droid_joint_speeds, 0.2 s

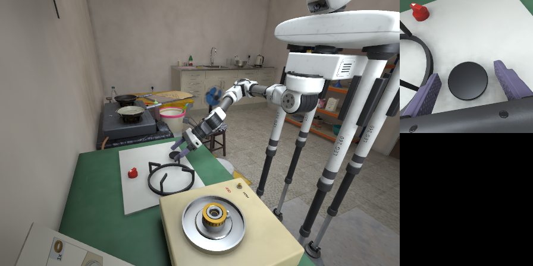R joints 98 88 -110 132 -154 48 71, 699 -215 33, 77 -14 -62, -18 -98 1, 78. Torso joints 606. Base. Camera 937 440 471, -43 -79 -44, -88 47 3

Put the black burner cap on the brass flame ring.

[0.00, -0.03, -0.02, -0.01, -0.03, 0.00, -0.01, 0.29, 0.000, 0.000, 0.000, 0.00]
